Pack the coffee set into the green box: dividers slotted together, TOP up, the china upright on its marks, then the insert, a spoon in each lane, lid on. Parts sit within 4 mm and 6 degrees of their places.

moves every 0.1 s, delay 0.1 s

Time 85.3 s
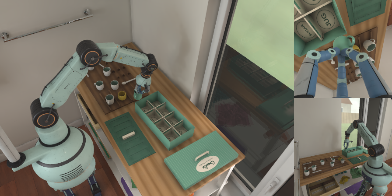C547 R495772518474596507408473528001t500484645i505498646m495498645e437674484

R525512481500491500500
R516522488500495500500
R508519494500498500500
R503510498
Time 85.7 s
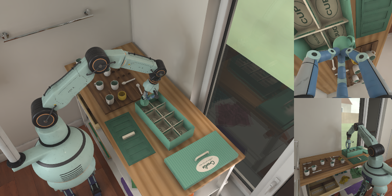C547 R504779510473596504405472517001t500484645i505498646m495498645e446682481

R500504500
hold
hold
hold
R498510500500500498500
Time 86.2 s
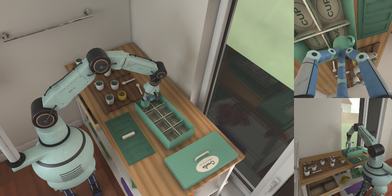C547 R505780510473596504405473517001t500484645i505498646m495498645e447684481

R496522500501500497500
R497527500501500497500
R499528500
R500525500
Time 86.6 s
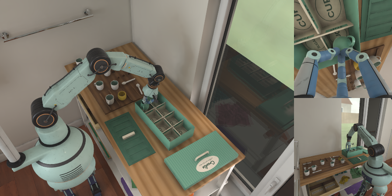C547 R504788510476597505405476517001t500484645i505498646m495498645e447685482

R500519500
R500514500
R500511500
R500506500
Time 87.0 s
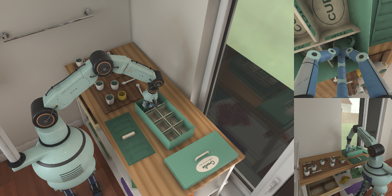C547 R504797510476597505404476517001t500484645i505498646m495498645e450689483

hold
hold
Rt500497499i491499495m507500496
Rt500492499i502506500m498506501
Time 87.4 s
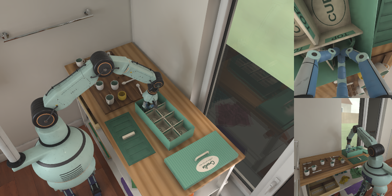C547 R504799510477597505404476517001t500484645i505498646m495498645e450690484

Rt500493498m498506501
Rt500492499
Rt500498501i500501500
Rt500500502
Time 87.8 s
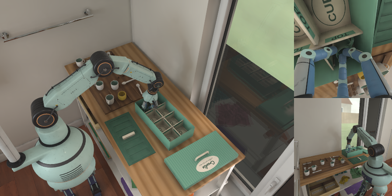C547 R504799510477597505404476517011t500476644i507504646m493504647e450690484

Rt500502502
Ri499500500
Rt500500501
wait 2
R500490500
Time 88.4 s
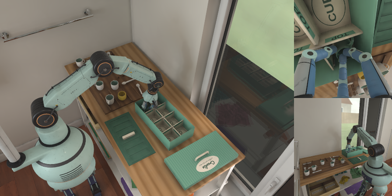C547 R504799510477597505404476517011t500475646i508504647m493504647e450690484

R499478500
R492466503
R482461506499499499500
R467470512499498498500
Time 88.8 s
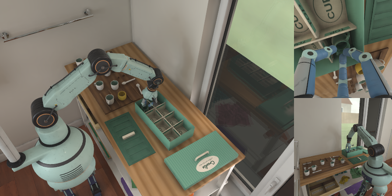C547 R503790511477597505404476517011t500475646i508504647m493504647e447685483

R454485517500498497500
R448498519500498497500
R446506519499498497500
R446510520499498497500
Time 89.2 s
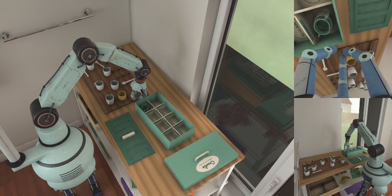C547 R485782517481598504403481515011t500475646i508504647m493504647e432671486

R447510519499498497500
R447510519499498496500
R449510518500498496500
R457508515500498497500
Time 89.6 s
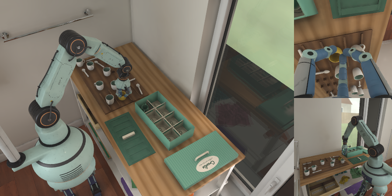C547 R461787526487599502402487512011t500475646i508504647m493504647e418664491

R468506512
R482507506500499500500
R495506502
R500504500
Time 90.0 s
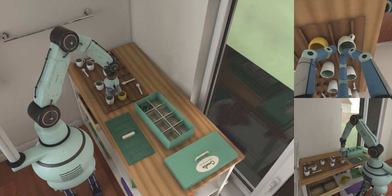C547 R447791531490600501401490510011t500475646i508504647m493504647e410662495

hold
hold
hold
R501507500500501500500
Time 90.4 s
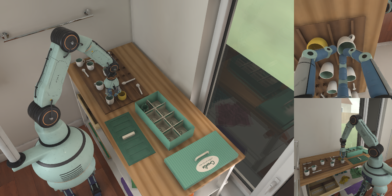C547 R447792531490599502401490510011t500475646i508504647m493504647e410663495

R501514500500502500500
R500515500
R500513500
R500512500
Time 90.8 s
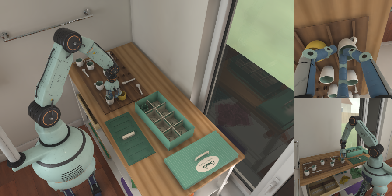C547 R447797532490599502401490511011t500475646i508504647m493504647e412665497

R500510500
R500507500
hold
Ri501499500
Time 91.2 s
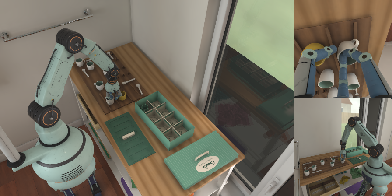C547 R447800532490599502401490511011t500475646i506505647m493504646e414667499

Ri501498500m499499500
Rt500505500i497497500m503498500
hold
Rt500505500i497498500m503498500
Rt500505500
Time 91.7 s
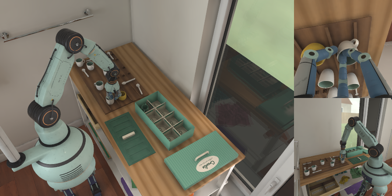C547 R447800532490599502401490511007t500479646i506503647m494503647e414667499

Rt500505500
Rt500502500
Rt500506497i489494493m511494493
Rt500513493i480489486m520489486
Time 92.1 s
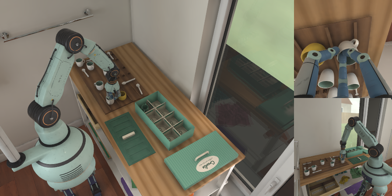C547 R447800532490599502401490511005t500482647i506503648m494503648e414667499

R500499500t500518490i474485479m526486480
R500492500
R500484500
R500478500
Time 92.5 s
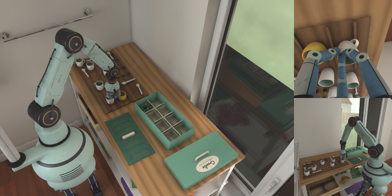C547 R447798532490599502401490511001t500485645i505499646m495499646e413667498

R500476500
R500485500
R500495500
hold
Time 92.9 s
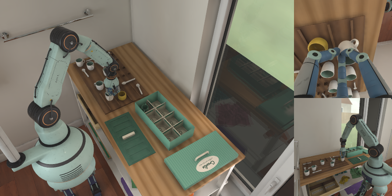C547 R447790531490599502401490511001t500485645i505499646m495499646e410662495

hold
hold
R502485500500501500500
R505471499500503500500
R514464494500508500500
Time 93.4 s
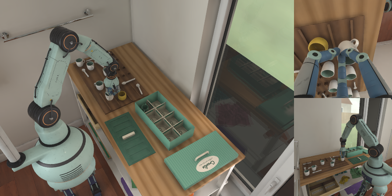C547 R447788532490599502401490512001t500485645i505499646m495499646e409661493

R525465491500514500500
R537475488500520501500
R544488485499524501500
R547497483499525500500
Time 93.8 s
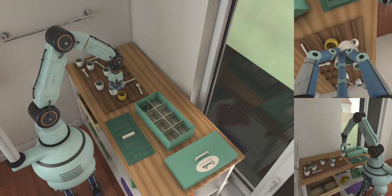C547 R457774528490599504406490532001t500485645i505499646m495499646e409657486

R547501483500525500500
R547503483500526500500
R547503484500526500500
R547503484500525499500
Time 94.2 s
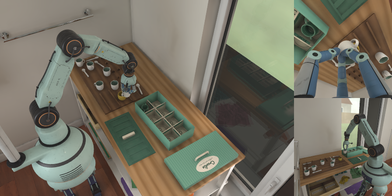C547 R478774520492599507425489565001t500485645i505499646m495499646e421661483

R547503483500525499500
R548503483500526499500
R547503483500526500500
R546503484500526500500
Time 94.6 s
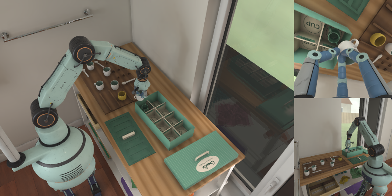C547 R499775513495599510456489589001t500485645i505499646m495499646e433668480

R546504484500525499500
R547504483500525499500
R546504484500525499500
R538509487500521499500
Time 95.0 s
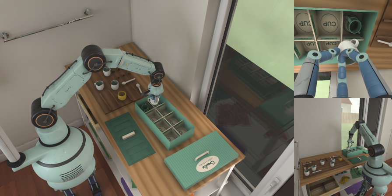C547 R520776505499599511494489599001t500485645i505499646m495499646e445678476

R527515491500515499500
R514513495500508499500
R504508499
R500504500
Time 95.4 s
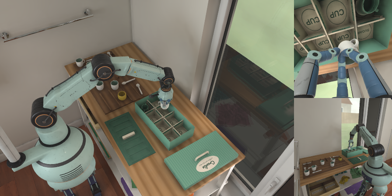C547 R533781500502599511517489598001t500485645i505499646m495499646e453687474

hold
hold
hold
R500510502498500501500
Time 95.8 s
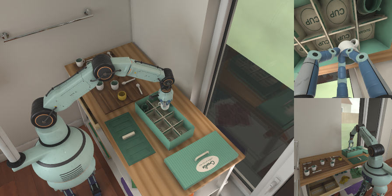C547 R533782500502599511517488598001t500485645i505499646m495499646e453688474

R500522503496500501500
R500528502
R500528500499500500500
R500525500
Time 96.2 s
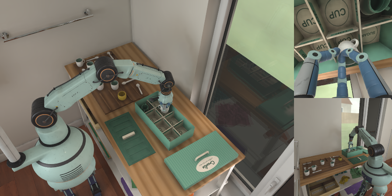C547 R533792501501600508517492598001t500485645i505499646m495499646e455693476

R500519500
R500515500
R499512500
R500506500
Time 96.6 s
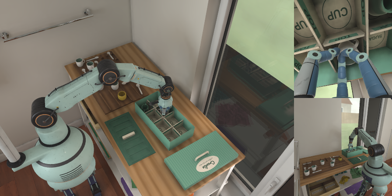C547 R533800501501600507517493598001t500485645i505499646m495499646e457698477

hold
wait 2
R500500500t500491500i502505501m498505501
Rt500493498i502505500
hold
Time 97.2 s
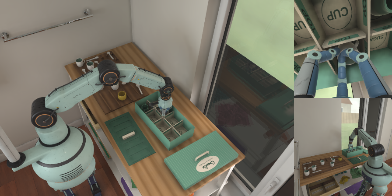C547 R533801501501600507517492598001t500484645i505499646m495499646e458698477

Rt500496500
Rt500499502
hold
Rt500501502
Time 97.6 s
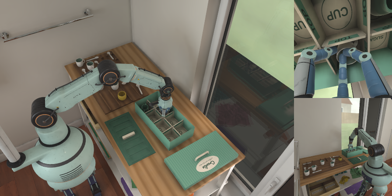C547 R533801501501600507517492598010t500477645i508504647m493504647e458698477

hold
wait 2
R500488500
R498474502500499500500
R490463510500496500500
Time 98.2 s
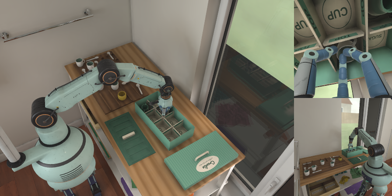C547 R533797501501600508517492598010t500478647i508504647m493504647e457697477

R480459520500493500500
R469472531499489501500
R459487540499486501500
R455498544500484501500
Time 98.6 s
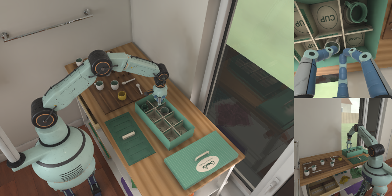C547 R522784512500600507504493600010t500478647i508504647m493504647e449686480

R455502544500484501500
R455503544500484501500
R456503544500484501500
R456503544501484501500
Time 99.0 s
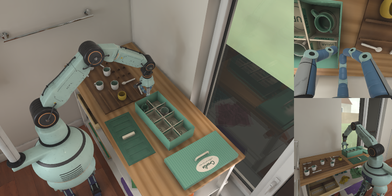C547 R502784532498600506480493598010t500478647i508504647m493504647e438680490

R455504544501484500500
R455503545501484500500
R454503545500484501500
R455504544501485501500
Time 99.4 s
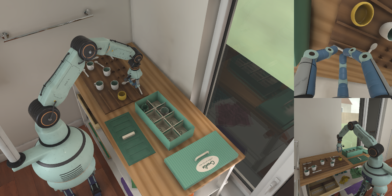C547 R483786551497600506457493590010t500478647i508504647m493504647e428678500

R455504545501484501500
R455503545501484501500
R455503544501484501500
R456504544501484501500
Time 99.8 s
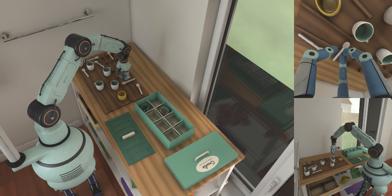C547 R463787571494600506437492577010t500478647i508504647m493504647e419681509

R455504545502484501500
R456504544502485501500
R458503542502485501500
R464503536501487500500
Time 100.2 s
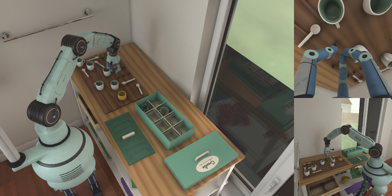C547 R443789591492600505420491559010t500478647i508504647m493504647e410688519

R472503528501490500500
R484504516
R495505505501498501500
R500503500
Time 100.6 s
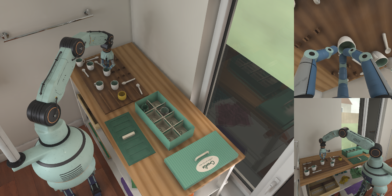C547 R433791601492600505413490549010t500478647i508504647m493504647e405695525

hold
hold
hold
R501507500
R501514500
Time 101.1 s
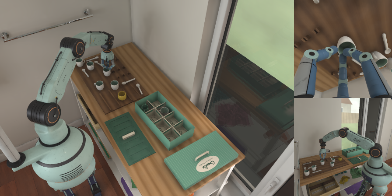C547 R433791601491599506413489548010t500478647i508504647m493504647e405695525

R500516500
R500514500
R500512500
R500510500
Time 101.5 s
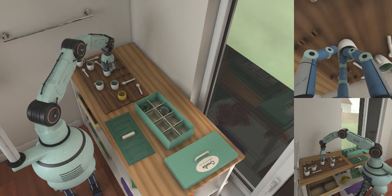C547 R433797601491599505413489548010t500478647i508504647m493504647e406698526

R500507500
Rm500500499
Rm499499499
Ri500499501
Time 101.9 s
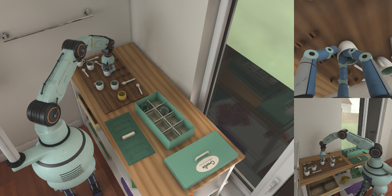C547 R433800601491599506413489548009t500478647i507504646m494504647e406700527

Rt500505500i497498500m503498500
hold
Rt500505500i497498500
Rt500505500
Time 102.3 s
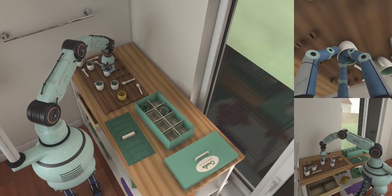C547 R433800601491599506413489548006t500481647i506504647m494504647e406700527

Rt500504498i494497496m506497496
Rt500510495i485491490m515491490
Rt500517490i477487482m523487482
Rt500518490i476487481m524486481
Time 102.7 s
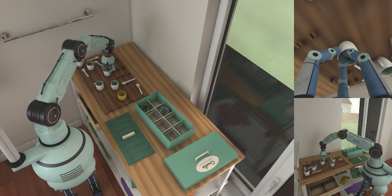C547 R433800601491599506413489548003t500484646i505503647m494503647e406700527

R500499500i476488481m524488481
R500492500m524489482
R500484500
R500477500
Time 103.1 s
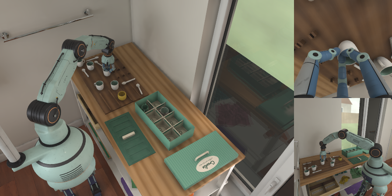C547 R433799601491599506413489548000t500485646i505500646m496500645e406699527

R500476500
R500484500
hold
hold
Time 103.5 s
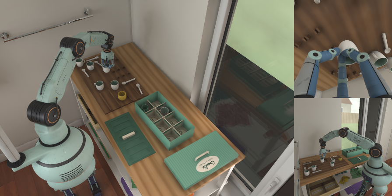C547 R433790601491599506413489548000t500485646i505500646m496500645e405695525

hold
hold
R502487498500501500500
R506474494501502500500
R515471484501505500500
